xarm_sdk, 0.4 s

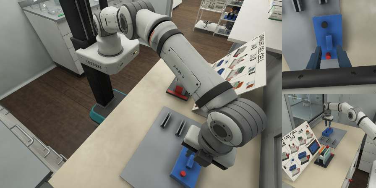R 705 -377 113, 0 0 -100, 100 -7 0, 33. Base. Camera 619 -564 550, -33 56 -76, 86 51 0
arm.set_servo_cartesian([704.6, -376.9, 113.3, 179.9, 0.2, 86.0])
arm.set_gripper_position(252)
base.move(0.0, 0.0, 0.0)

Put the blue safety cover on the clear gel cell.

arm.set_servo_cartesian([705.6, -377.5, 94.4, 179.8, 0.3, 86.2])
base.move(-0.1, 0.0, 0.0)
